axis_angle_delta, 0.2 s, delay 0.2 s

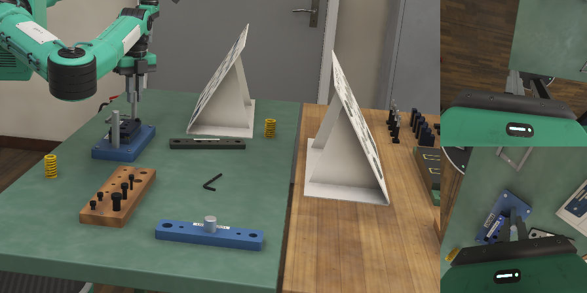R 416 -254 113, 0 1 -100, 89 46 0, 15. L 481 263 182, 0 0 -100, -30 -96 0, 0. Base. Camera 363 -1947 582, 16 93 -34, 99 -16 5

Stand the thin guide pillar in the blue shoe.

right position: 0.0 -0.1 -1.0; rotation: -0.93 0.36 -0.05 0.2; gripper: 0.0
